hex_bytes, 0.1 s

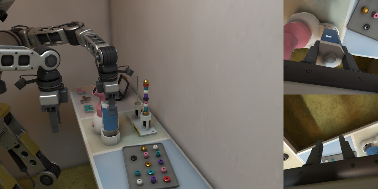R -258 436 705, 0 100 0, -17 0 98, 40. L -117 489 902, 0 100 0, 30 0 -95, 49. Camera 1438, 0 43 90, 100 0 0

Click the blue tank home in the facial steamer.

800800800800800800A317FE802807800800800A4A
